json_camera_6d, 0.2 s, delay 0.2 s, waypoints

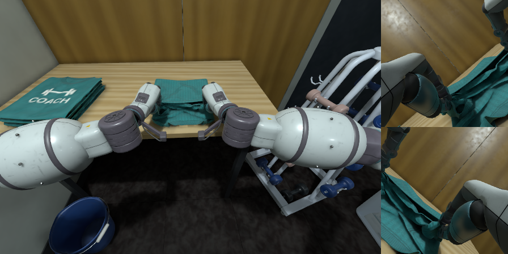R 70 -97 623, -4 4 100, -24 -97 3, 0, tips 21 46 154, 30 64 155, 6 61 153. L -134 -92 610, -2 4 100, -17 98 -4, 0, tips 20 -47 154, 29 -60 154, 5 -62 156. Base. Head -3 44. Camera 431, 0 -72 -70
{"right": {"position": [0.070, -0.097, 0.623], "rotation": [-0.970, 0.240, -0.046, -0.242, -0.970, 0.034], "gripper": 0.000, "thumb": [0.021, 0.046, 0.154], "index": [0.030, 0.064, 0.155], "middle": [0.006, 0.061, 0.153]}, "left": {"position": [-0.134, -0.092, 0.610], "rotation": [0.985, 0.170, 0.015, -0.169, 0.985, -0.043], "gripper": 0.000, "thumb": [0.020, -0.047, 0.154], "index": [0.029, -0.060, 0.154], "middle": [0.005, -0.062, 0.156]}, "base": [0.000, 0.000, 0.000], "head": [-0.052, 0.769]}

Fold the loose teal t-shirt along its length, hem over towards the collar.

{"right": {"position": [0.070, -0.093, 0.624], "rotation": [-0.968, 0.246, -0.042, -0.247, -0.968, 0.045], "gripper": 0.000, "thumb": [0.023, 0.063, 0.149], "index": [0.029, 0.053, 0.151], "middle": [0.006, 0.060, 0.153]}, "left": {"position": [-0.134, -0.088, 0.610], "rotation": [0.985, 0.169, 0.017, -0.169, 0.985, -0.034], "gripper": 0.001, "thumb": [0.023, -0.062, 0.149], "index": [0.029, -0.051, 0.151], "middle": [0.006, -0.056, 0.152]}, "base": [0.000, 0.000, 0.000], "head": [-0.052, 0.770]}
